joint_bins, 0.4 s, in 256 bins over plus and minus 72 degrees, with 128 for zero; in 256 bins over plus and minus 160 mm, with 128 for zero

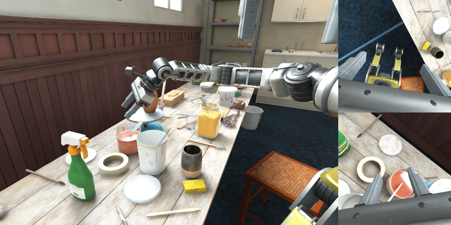R joints 54 77 -45 92 -121 66 5, 532 -528 211, 61 -25 -75, 3 -94 34, 52. L joints 151 -4 -127 52 -21 105 -135, 404 -3 493, 0 0 -100, 0 -100 0, 110. Torso joints 341. Camera 603 188 491, -29 -88 -38, -95 32 1

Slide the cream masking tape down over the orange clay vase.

143 85 120 85 118 149 167 110 128 128 128 128 128 128 128 255 129
